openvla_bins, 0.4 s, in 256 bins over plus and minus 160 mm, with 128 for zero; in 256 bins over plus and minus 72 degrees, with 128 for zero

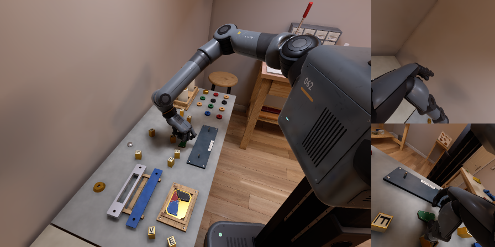R -12 69 878, -3 75 66, 85 36 -37, 19, tips 18 22 108, 26 71 109, 6 44 75, -13 40 67. L -122 156 162, -42 -48 77, 89 -40 24, 96, tips 17 13 122, 29 -106 123, 6 -107 125, -18 -107 121. Base. Camera 1519, 5 -76 -65

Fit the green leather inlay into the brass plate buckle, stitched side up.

130 138 141 128 129 129 51 128 128 128 128 128 128 128 128 128 128 128 128 128 128 128 128 128 128 255 128 128 128 128 128 128 128 128 128 128 128 128 128 128 128
